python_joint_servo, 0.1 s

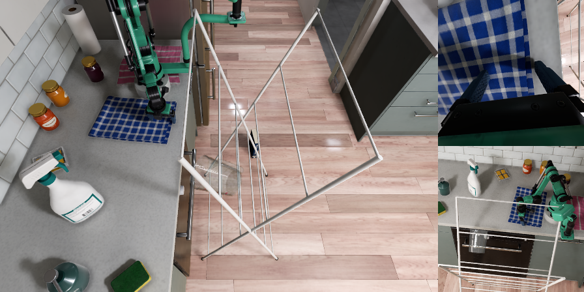R joints -16 24 162 1 103 25, 195 59 23, -22 -4 -97, 14 99 -8, 76. Camera 810 248 754, -55 2 -83, 4 100 0
arm.servo_j([-0.275, 0.415, 2.821, 0.021, 1.799, 0.431])
arm.gripper.move(0.076)

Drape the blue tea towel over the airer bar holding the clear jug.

arm.servo_j([-0.276, 0.459, 2.863, 0.021, 1.799, 0.432])
